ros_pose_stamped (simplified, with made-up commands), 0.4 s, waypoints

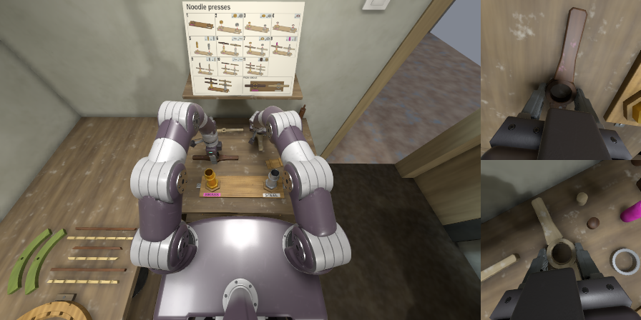R 672 -112 39, 48 -15 -86, -29 -96 0, 55. L 511 138 17, 0 0 -100, -100 1 0, 57. Base. Head 0 57. Camera 15 0 753, 54 0 -84, 0 -100 0
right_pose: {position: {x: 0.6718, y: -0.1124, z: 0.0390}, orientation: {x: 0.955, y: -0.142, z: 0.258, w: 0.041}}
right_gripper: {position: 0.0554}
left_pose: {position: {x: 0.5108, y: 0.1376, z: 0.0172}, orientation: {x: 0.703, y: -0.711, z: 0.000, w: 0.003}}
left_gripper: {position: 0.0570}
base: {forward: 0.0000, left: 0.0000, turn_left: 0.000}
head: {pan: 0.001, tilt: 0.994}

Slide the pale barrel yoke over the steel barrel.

right_pose: {position: {x: 0.5899, y: -0.1222, z: 0.0910}, orientation: {x: 0.983, y: 0.054, z: 0.177, w: -0.008}}
right_gripper: {position: 0.0461}
left_pose: {position: {x: 0.5106, y: 0.1376, z: 0.0174}, orientation: {x: 0.703, y: -0.711, z: 0.001, w: 0.002}}
left_gripper: {position: 0.0462}
base: {forward: -0.0001, left: 0.0000, turn_left: 0.000}
head: {pan: -0.001, tilt: 0.993}
